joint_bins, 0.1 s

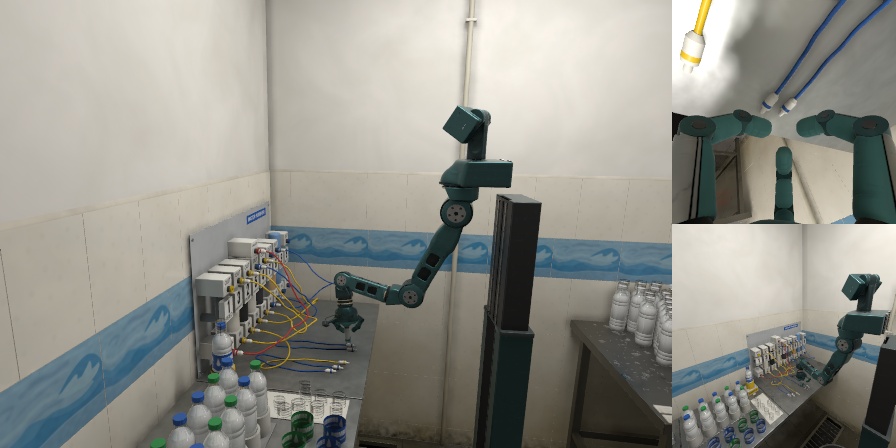R joints 12 18 84 15 -111 80, 453 -114 80, -6 -42 -91, 9 -91 41, 30, tips 0 -23 136, 20 12 136, -21 12 136. Torso joints 798. Base. Camera 332 1459 849, 11 -97 -20, -99 -11 1

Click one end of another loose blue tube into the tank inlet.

129 130 119 128 129 126 52 128 128 128 128 128 128 128 128 128 128 128 128 128
